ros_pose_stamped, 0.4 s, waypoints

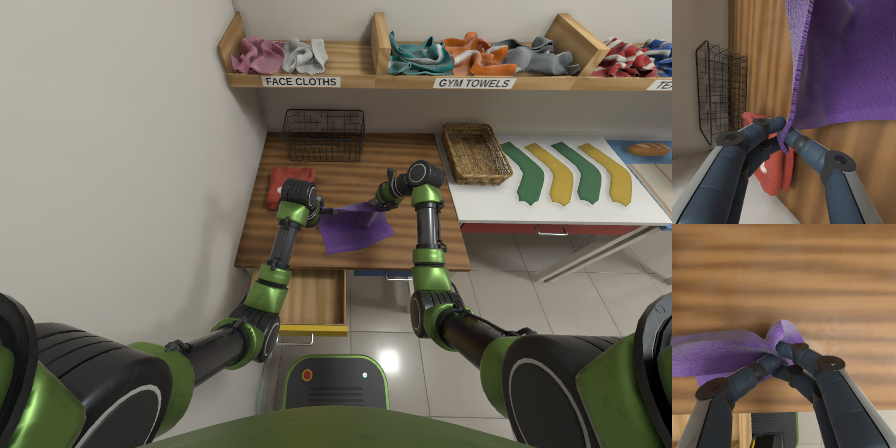R 637 -169 922, 29 -1 -96, 4 -100 2, 0, tips 0 -13 141, 12 -1 146, -12 -8 142. L 634 61 921, 71 -16 -69, -70 1 -72, 0, tips 0 6 146, 12 -6 147, -12 -4 147. Base. Head 0 57. Camera 104 -1 1639, 54 0 -84, 0 -100 0
right_pose: {position: {x: 0.6368, y: -0.1685, z: 0.9217}, orientation: {x: 0.989, y: 0.023, z: 0.149, w: 0.008}}
right_gripper: {position: 0.0000}
right_thumb: {thumb_x: 0.0000, thumb_y: -0.0126, thumb_z: 0.1414}
right_index: {index_x: 0.0115, index_y: -0.0008, index_z: 0.1458}
right_middle: {middle_x: -0.0115, middle_y: -0.0083, middle_z: 0.1416}
left_pose: {position: {x: 0.6344, y: 0.0605, z: 0.9207}, orientation: {x: -0.624, y: 0.675, z: -0.323, w: 0.225}}
left_gripper: {position: 0.0000}
left_thumb: {thumb_x: 0.0000, thumb_y: 0.0057, thumb_z: 0.1455}
left_index: {index_x: 0.0115, index_y: -0.0062, index_z: 0.1473}
left_middle: {middle_x: -0.0115, middle_y: -0.0040, middle_z: 0.1474}
base: {forward: 0.0000, left: 0.0000, turn_left: 0.000}
head: {pan: 0.000, tilt: 0.999}

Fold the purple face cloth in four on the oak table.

right_pose: {position: {x: 0.6848, y: -0.1674, z: 0.8984}, orientation: {x: 0.987, y: 0.053, z: 0.149, w: 0.011}}
right_thumb: {thumb_x: 0.0000, thumb_y: 0.0069, thumb_z: 0.1308}
right_index: {index_x: 0.0115, index_y: -0.0232, index_z: 0.1319}
right_middle: {middle_x: -0.0115, middle_y: -0.0197, middle_z: 0.1342}
left_pose: {position: {x: 0.6832, y: 0.0620, z: 0.8974}, orientation: {x: -0.625, y: 0.676, z: -0.321, w: 0.222}}
left_thumb: {thumb_x: 0.0000, thumb_y: -0.0254, thumb_z: 0.1249}
left_index: {index_x: 0.0115, index_y: 0.0200, index_z: 0.1322}
left_middle: {middle_x: -0.0115, middle_y: 0.0218, middle_z: 0.1324}
base: {forward: 0.0005, left: 0.0000, turn_left: 0.000}
head: {pan: 0.000, tilt: 0.998}
